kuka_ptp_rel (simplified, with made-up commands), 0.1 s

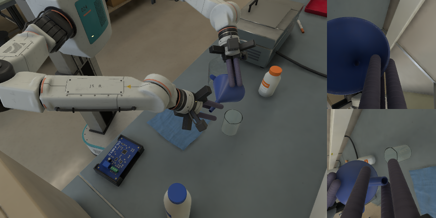R joints 132 66 42 98 111 34 12, 741 -346 244, 65 42 -63, 8 -86 -50, 35. L joints 92 2 95 54 103 43 103, 789 -264 298, 31 -82 -48, 86 3 51, 11. Torso joints 778. Camera 737 -787 803, -23 57 -79, 95 29 -7

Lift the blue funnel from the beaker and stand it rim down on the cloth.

R: PTP_REL {A1 -0.20, A2 -0.17, A3 0.05, A4 -0.10, A5 0.10, A6 -0.18, A7 0.04}
L: GRIP(7.7)
